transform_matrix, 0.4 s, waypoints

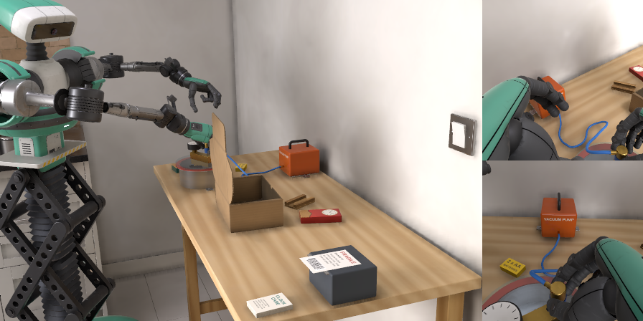R 495 220 143, -5 58 -81, 96 24 12, 12, tips 17 31 124, 21 59 126, 3 58 125, -12 52 122, -27 54 110. L 460 317 262, 32 -48 -82, -94 -27 -21, 59, tips 15 -10 124, 23 -84 125, 6 -84 125, -10 -40 66, -21 -39 59. Base. Camera 1157 -1575 659, -28 92 -29, 96 28 -4
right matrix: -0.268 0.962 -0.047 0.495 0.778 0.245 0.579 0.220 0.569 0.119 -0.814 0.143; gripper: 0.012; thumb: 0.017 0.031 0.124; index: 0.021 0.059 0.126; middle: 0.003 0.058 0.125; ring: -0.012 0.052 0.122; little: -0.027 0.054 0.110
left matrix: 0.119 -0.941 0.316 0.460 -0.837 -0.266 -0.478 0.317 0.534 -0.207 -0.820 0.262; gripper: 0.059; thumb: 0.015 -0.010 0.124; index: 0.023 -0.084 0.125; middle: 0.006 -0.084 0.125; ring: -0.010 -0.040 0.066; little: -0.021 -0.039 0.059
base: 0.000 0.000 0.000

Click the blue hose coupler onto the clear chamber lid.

right matrix: -0.268 0.962 -0.046 0.494 0.777 0.245 0.579 0.221 0.569 0.119 -0.814 0.136; gripper: 0.000; thumb: 0.017 0.063 0.110; index: 0.020 0.038 0.117; middle: 0.004 0.049 0.121
left matrix: 0.119 -0.941 0.316 0.461 -0.837 -0.266 -0.478 0.317 0.534 -0.207 -0.820 0.262; little: -0.021 -0.039 0.060
